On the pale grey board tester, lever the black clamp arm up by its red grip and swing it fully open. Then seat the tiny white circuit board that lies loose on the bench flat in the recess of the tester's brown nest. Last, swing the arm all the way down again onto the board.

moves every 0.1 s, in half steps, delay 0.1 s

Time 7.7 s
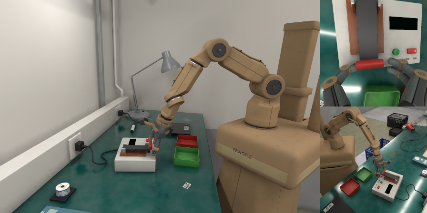C515 R495590427467593518496479598052t500467610i510533611m490533611e546495420

R496484501500500503500
R497478500499498506500
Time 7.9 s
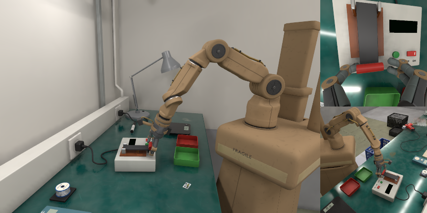C515 R494589427467593518496479598052t500467610i510533611m490533611e546495420

R497472500499498508500
R494464499500498510500
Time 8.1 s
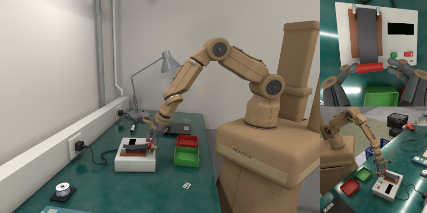C515 R494587427465592518496479598052t500466611i510533611m490533611e547494420

R490456500499498511500
R484454500499498511500
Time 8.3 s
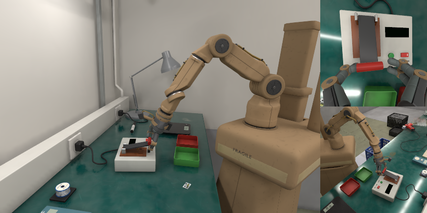C515 R493583427461590518496479598052t500466611i510533611m490533611e549491420

R477454501500498513500
R472456500499496514500
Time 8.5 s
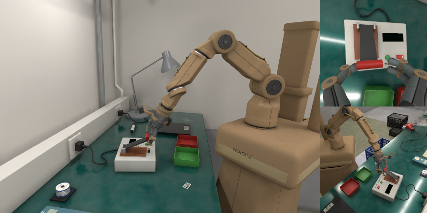C515 R491578427457589517496479598052t500466611i510533611m490533611e551488421

R467460498499496514500
R463464499500498513500
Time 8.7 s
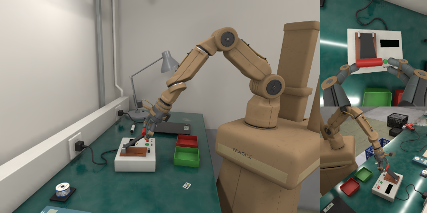C515 R488573427452586516496479598052t500466611i510533611m490533611e553486421

R460468499500498513500
R459474498499498514500
